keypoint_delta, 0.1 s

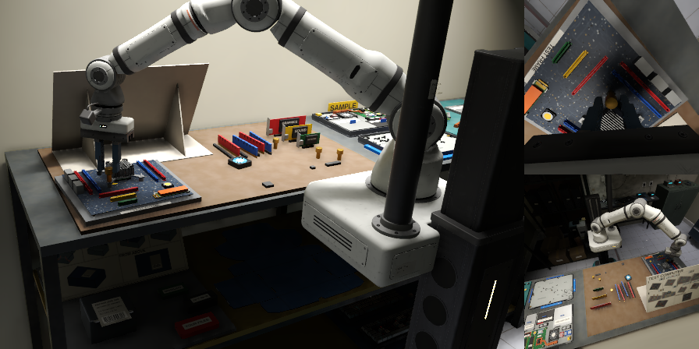R -336 495 1162, -3 100 -2, -99 -2 13, 26. Base. Camera 1430, 2 39 92, 100 -6 0

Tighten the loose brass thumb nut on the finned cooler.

R500500500498501522504500476 B500500500
